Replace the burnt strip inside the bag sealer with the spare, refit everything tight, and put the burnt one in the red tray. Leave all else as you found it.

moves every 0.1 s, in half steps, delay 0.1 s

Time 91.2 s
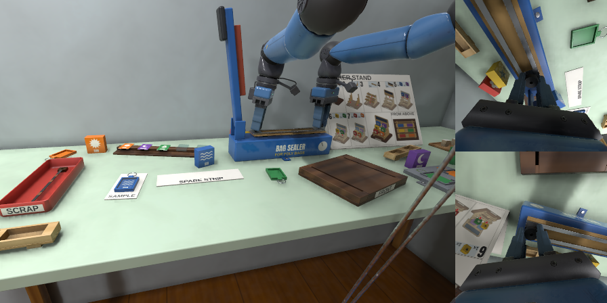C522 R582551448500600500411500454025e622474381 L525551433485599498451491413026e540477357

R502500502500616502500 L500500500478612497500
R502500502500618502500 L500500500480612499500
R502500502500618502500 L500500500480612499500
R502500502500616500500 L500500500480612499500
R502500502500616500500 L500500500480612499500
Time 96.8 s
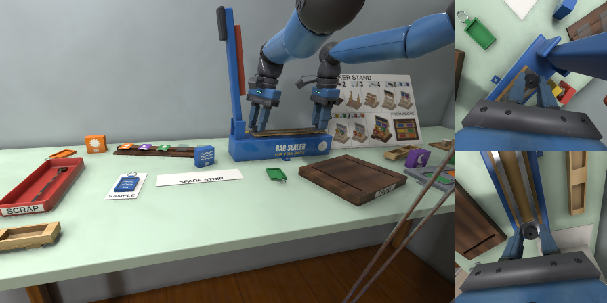C522 R582551448500600500485500599038e622474381 L525551433485599496431492572029e540476358

hold
hold
hold
L500500498
hold
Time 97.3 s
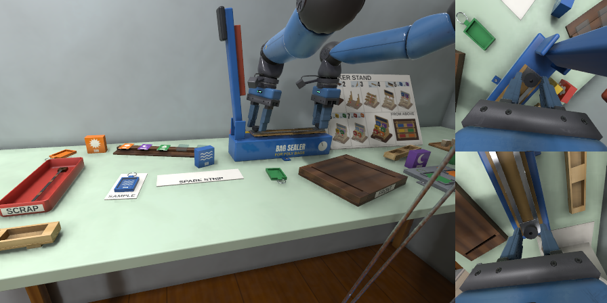C522 R582551448500600500486500599038e622474381 L525551434485599496431492572038e540476358

hold
hold
R500500500500450500500 L500500500508454502500
R500500500500402500500 L500500500514406503500
R500500500500384500500 L500500500516388505500
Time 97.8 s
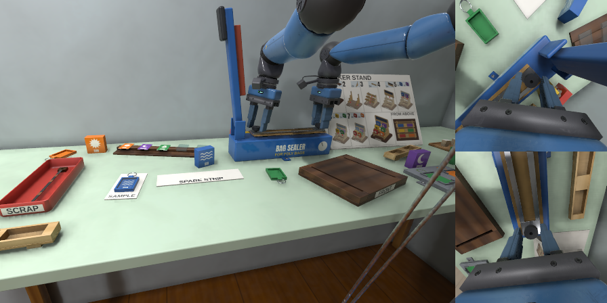C522 R582551448500600500452500587038e622474381 L525551433485599496411488543038e540476358

R500500500500384500500 L500498500516388505500
R500500500500384500500 L500500498518390505500
R500498500500384500500 L500500498518388505500
R500498500500382500500 L500500498518388503500
R500500500500382500500 L500498500518388503500
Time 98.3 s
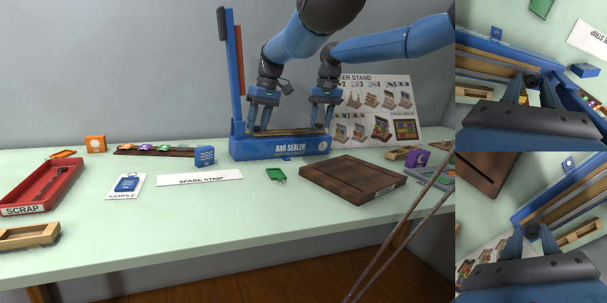C522 R582551448500600500400499507038e622474381 L525551433484599496415484450038e540476358

R500500498500384500500 L500500500516388503500
R500500498500384500500 L500498500516388505500
R500500500500382500500 L500498500516388505500
R500498500500384500500 L500500500518388505500
R500498500502384500500 L500500500518388505500
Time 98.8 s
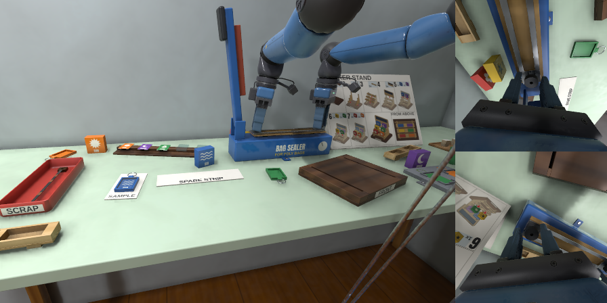C522 R582552448499600499459499409038e622473382 L525551434485599496514498401038e540476358

R500500500502384500500 L500500498518388503500
R500500498500382500500 L500500500518388503500
R500498498500390500480 L500500500516396503480
R500498500500428500500 L500498500510430504500
R500500500500466500500 L500498498504468502500
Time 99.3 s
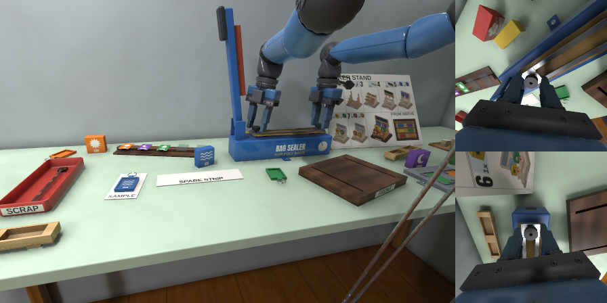C522 R582551448500600499549500413038e622473382 L525551434485599496585511449038e540476358

L502500500502490500500
R500500500500506500500 L500500500500506500500
R502500500500548500500 L500500500492546498500
R502500500500594500500 L500500500486590497500
R500500500500614498500 L500498500484608495500
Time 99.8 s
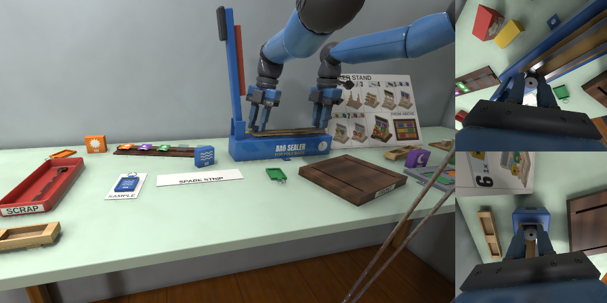C522 R582552448499600499534500406025e622473382 L525551433485599496576509436027e540476358

R500500500500616500500 L500498500484612495500
R500500500500616500500 L500498500482612497500
R500500500500616500500 L500498500482612497500
R500498502500618500500 L500498500480612497500
R502498502500618500500 L500500500480612497500
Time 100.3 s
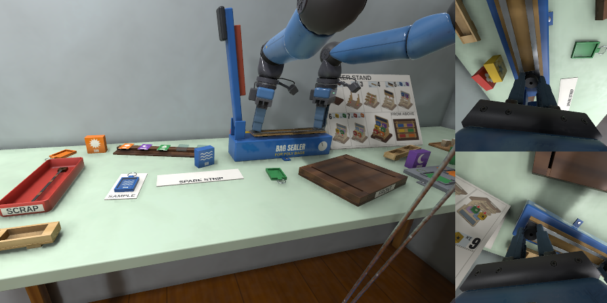C522 R582552448499600500431500427025e622474381 L525551433485599498481495402026e540476357

R502498502500616500500 L498500500480612497500
R502498502500616500500 L500498500480612499500
R502498502500618500500 L500498500480612499500
R502498502500618500500 L500498502482612499500
R502498502500616500500 L500498502484612499500
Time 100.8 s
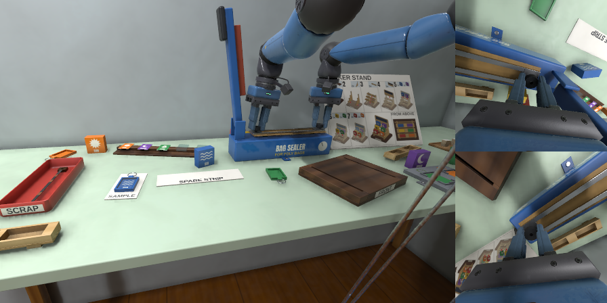C522 R582552448500600500408499539025e622474381 L525551433485599496403485481026e540476358

R504498502500618500500 L500498502484612497500
R504498502500618500500 L500498502482612497500
R504498502500610500513 L500498502484606497512
R504498502500572500500 L500498502490570496500
R504498502498534500500 L500498502496532498500
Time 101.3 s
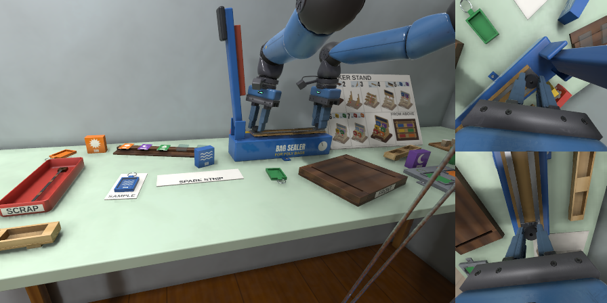C522 R582552448500600501477499597025e622474381 L525551433485599496425491565026e540476358

R502498500498512500500 L500498502498512500500
hold
hold
hold
hold
